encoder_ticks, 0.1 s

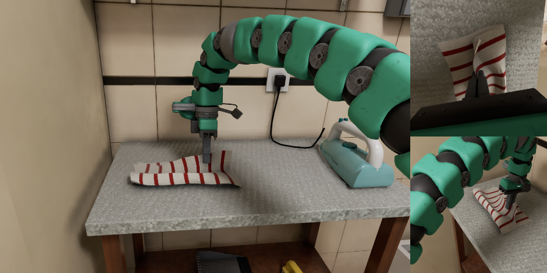R joints 9 21 7 8 -2 32 -64, 660 -187 47, -13 13 -98, -68 71 18, 2. Torso joints 259. Camera 246 357 393, 57 -73 -38, -78 -62 3
2148,2281,2128,2140,2026,2408,1319,2,259

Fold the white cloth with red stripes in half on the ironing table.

2148,2282,2128,2141,2025,2406,1321,0,259
